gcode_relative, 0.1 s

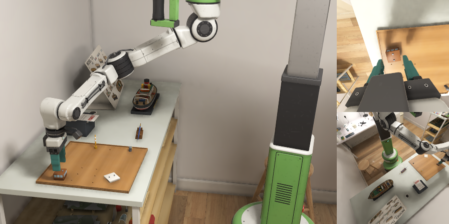R 713 510 912, 0 -1 -100, 32 -95 1, 55. Base. Camera -149 1606 1692, 33 -86 -39, -93 -37 2

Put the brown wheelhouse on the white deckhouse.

G91 G1 X0.5 Y-0.4 Z-1.4
